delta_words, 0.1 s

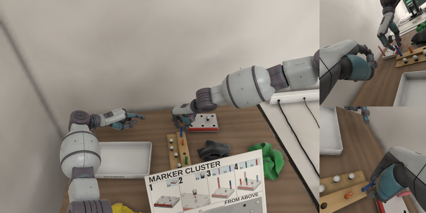R 55 842 783, 1 100 0, -75 1 66, 8, tips 21 38 154, 24 78 155, 9 54 93. L -199 810 771, 42 87 26, -74 49 -46, 0, tips 44 -96 117, 40 -136 150, 8 -50 80. Base. Camera 931, -4 66 75, 100 6 0

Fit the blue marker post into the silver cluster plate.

R right 0 close 7t500507500i500493500m500500500 L right 0t500500500i500500500m500500500 B500500500
